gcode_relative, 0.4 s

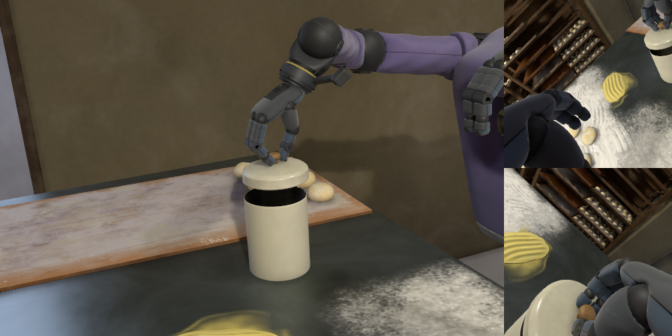R 717 -42 205, 0 0 -100, 100 0 0, 10, tips 18 29 104, 26 55 105, 7 55 105. L 514 247 294, 0 0 -100, -100 0 0, 83, tips 17 11 104, 26 -92 107, 7 -92 107. Camera 1060 806 482, -32 -90 -31, -93 35 -7

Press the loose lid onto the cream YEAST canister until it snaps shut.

T1 G91 G1 X1.4 Y-1.1 Z-9.6 A0.0 B0.0 C0.0 S0.0
